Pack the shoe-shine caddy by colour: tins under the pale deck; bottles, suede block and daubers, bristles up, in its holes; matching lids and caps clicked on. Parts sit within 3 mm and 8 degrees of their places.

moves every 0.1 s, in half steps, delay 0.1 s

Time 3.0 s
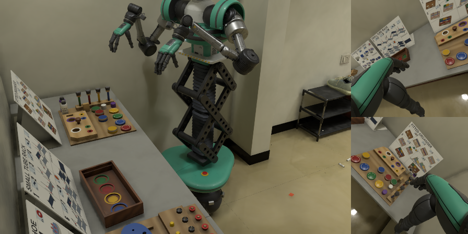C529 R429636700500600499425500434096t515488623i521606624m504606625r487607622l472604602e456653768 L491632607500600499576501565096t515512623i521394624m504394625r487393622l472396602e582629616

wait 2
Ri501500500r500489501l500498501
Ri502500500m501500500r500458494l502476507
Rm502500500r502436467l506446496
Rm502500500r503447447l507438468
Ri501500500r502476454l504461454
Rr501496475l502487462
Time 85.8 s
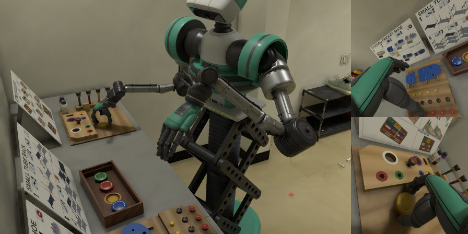C529 R409708615500600502406499534060t515507624i524582626m506582626r490541558l478540553e511666638 L502638451500600499576501565096t515512623i521394624m504394625r488393622l472396602e591637460

R507482498r500501505l500501504
R510466495497500500500l501499505e503494511
R507470495
R503486500r500500502
hold
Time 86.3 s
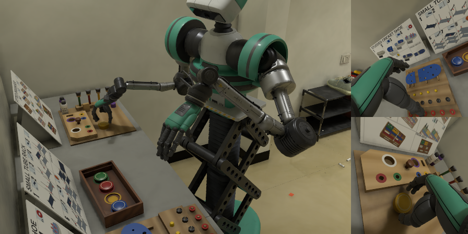C529 R410703615500600501406500534057t515510624i524582626m506582626r490541564l479539559e511665640 L502638451500600499576501565096t515512623i521394624m504394625r487393622l472396602e591637460

Rt500503500i499497500m500497500r500499502
Rt500509500i499491500m500491500r500499501
Rt500512500i500488500m500488500
Rt500504500i500499500m500498499
Rt500508499i500497499m500497498r500500498l500500498
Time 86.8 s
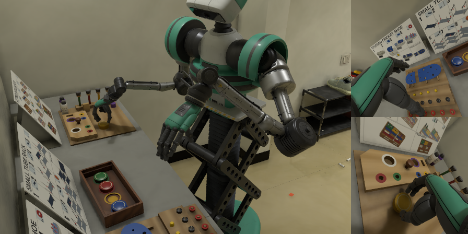C529 R410703615500600501406500534039t515519624i524573626m506573626r490540566l479539559e511665640 L502638451500600499576501565096t515512623i521394624m504394625r487393622l472396602e591637460

Rt500501500i500498500m500498500r500499500l500500501
Rt500503500r500500501l500500501
Ri500499500m500500501r500500501l500500501
Rt500507499i500497499m500498499r500501499l500500499
Rt500499500i500499500m500499500r500501500l501500500
R500502500t500503500i500497500m500496500r500500499l501500499
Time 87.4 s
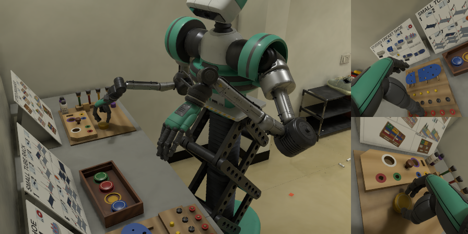C529 R410703615500600501406500534031t515525624i524570625m506571625r490540565l478539559e511665640 L502638451500600499576501565096t515512623i521394624m504394625r487393622l472396602e591637460

R500512500t500498501i500501501m500500501r500500501l500500501
R500522500
R500526500i500501500m500501500
R500526500
R503526500i500501500
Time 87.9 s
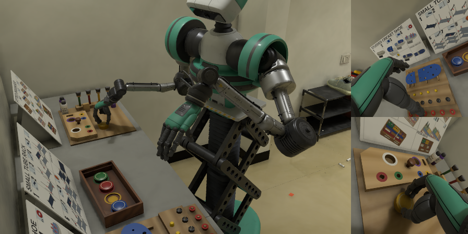C529 R410706615499600501406499534031t515523625i524569625m506569625r490541566l478539560e512665639 L502638451500600499576501565096t515512623i521394624m504394625r487393622l472396602e591637460

Rm500502501
Ri500502501
Rm501503501
Ri500503501
R503512500t501495500i501509501m501509501
R503496500t501487499i501517500m501517500
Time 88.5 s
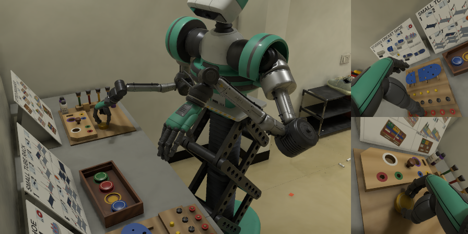C529 R410706615498600501406498534031t514523624i523569625m506569625r490541566l478539560e512665639 L502638451499600500576501565096t515512623i521394624m504394625r487393622l472396602e591637460

R501486501t501479499i500523499m500523499
R499488501t500485500i500520499m500521499
R500500500t500494500i500505500m499505500
R500518500t500501501i500496501m500496501
R500524500t500503500m500493501
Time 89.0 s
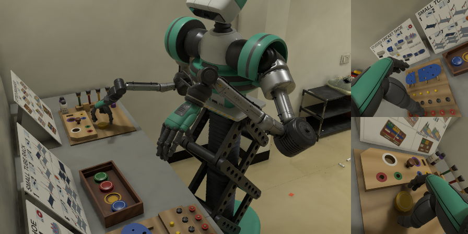C529 R410705615500600501406500534072t515505624i524592625m506592625r490541566l478539560e512665639 L502638451500600499576501565096t515512623i521394624m504394625r487393622l472396602e591637460

R500520500i500496500
R500512500m500498500
hold
hold
hold
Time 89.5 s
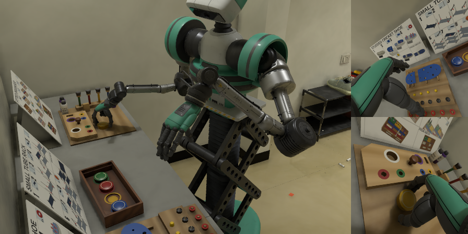C529 R410709615500600501406500534064t515508624i524586625m507586625r490541566l478539560e512666639 L502638451500600499576501565096t515512623i521394624m504394625r487393622l472396602e591637460

Rt500505500i500494500m500495500
hold
Rt500505500m500495500
Rt500505500i500495500m500495500
Ri500495500m500495500
Rt500504500i500495500m500495500
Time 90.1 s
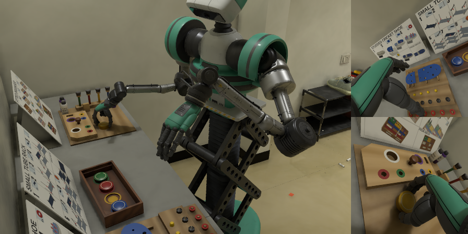C529 R410709615500600500406500534052t515513624i524580625m507581625r490541566l478539560e512666639 L502638451500600499576501565096t515512623i521394624m504394625r487393622l472396602e591637460

Rt500502500i500499500m500499500l501500499
Rt500509499i499497500m500497499r500500498l501500498
Rt501516498i499494499m500494498r500500497l501500497
Rt501518497i499492499m500492498
R500490500t501518497i499490499m500491498r500500497l501500497
R500474497r500500497
